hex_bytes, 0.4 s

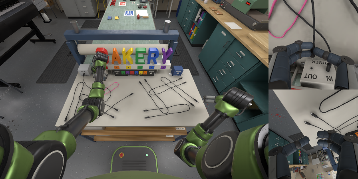R 480 584 319, -12 87 48, -98 -19 10, 17, tips 0 -17 129, 12 17 131, -12 16 130. L -281 684 582, 8 100 -1, -100 8 3, 1, tips 0 8 126, 12 -9 130, -12 -11 130. Base. Head 0 55. Camera 720, 0 82 57, 100 0 0

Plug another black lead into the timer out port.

800800800800800800DD880080080080080080080080080068A8068247FC744812FFF800800800800800800800800800800800800800800
